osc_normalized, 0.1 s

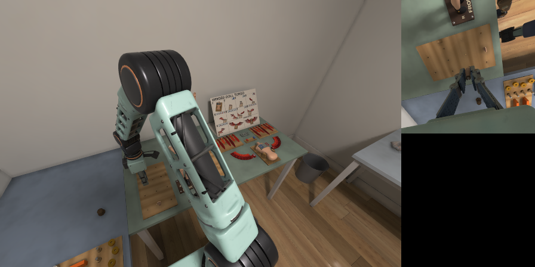R 473 177 139, 0 1 -100, -100 0 0, 14. Base. Camera -3 100 767, 70 -32 -64, -41 -91 0

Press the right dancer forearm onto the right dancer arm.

[-0.010, -0.077, 0.144, 0.000, 0.000, 0.000, 1.00, 0.000, 0.000, 0.000]
